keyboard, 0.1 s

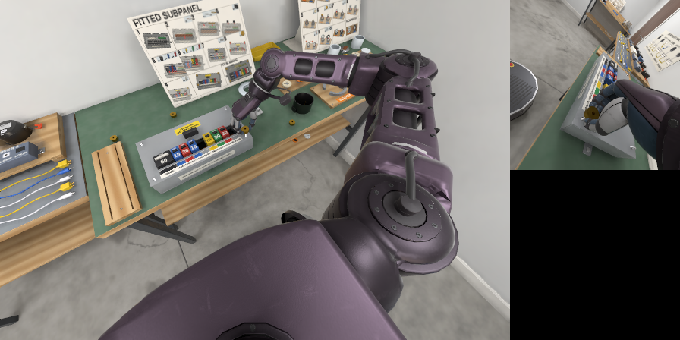R -31 427 379, 0 100 0, -91 0 -42, 18, tips 13 24 104, 18 56 105, 3 55 105, -10 50 102, -23 52 92. Base. Camera 1378, 0 88 47, 100 0 0

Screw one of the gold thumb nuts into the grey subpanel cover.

> f4 x15
